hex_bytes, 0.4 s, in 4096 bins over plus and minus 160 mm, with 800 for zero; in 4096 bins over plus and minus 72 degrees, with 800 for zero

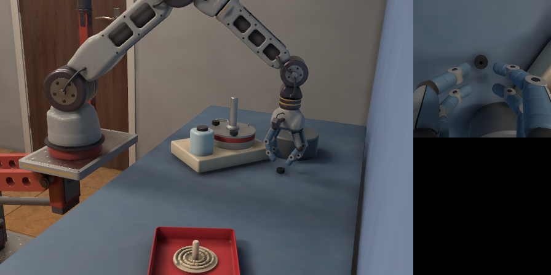R 245 506 1258, -1 100 0, -84 -1 55, 31, tips 19 -23 147, 18 24 147, -18 23 147, -18 -23 147. Camera 551, 1 34 94, 100 -4 0

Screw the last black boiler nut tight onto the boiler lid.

8017DE90780080082EC0E800800800800800800800800800800800800
